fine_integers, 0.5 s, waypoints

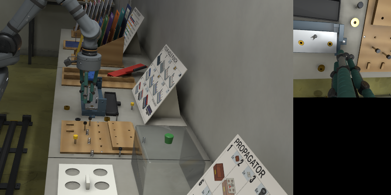R 487 88 74, 0 -1 -100, 72 -69 1, 26. Base. Camera 396 -1597 742, 19 92 -35, 98 -16 12
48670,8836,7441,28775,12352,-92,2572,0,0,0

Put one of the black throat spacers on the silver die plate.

53041,17053,8033,30295,8209,11,2064,2,25,0
